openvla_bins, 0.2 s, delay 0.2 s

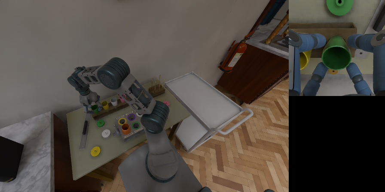R -353 83 787, 1 66 75, -96 -22 20, 57, tips 0 -38 157, 37 0 157, 0 38 157, -37 0 158. Base. Camera 752, 0 -65 -76

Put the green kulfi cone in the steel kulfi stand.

128 128 128 128 128 128 71 128 130 128 126 128 128 128 126 128 130 128 128 128 128 128
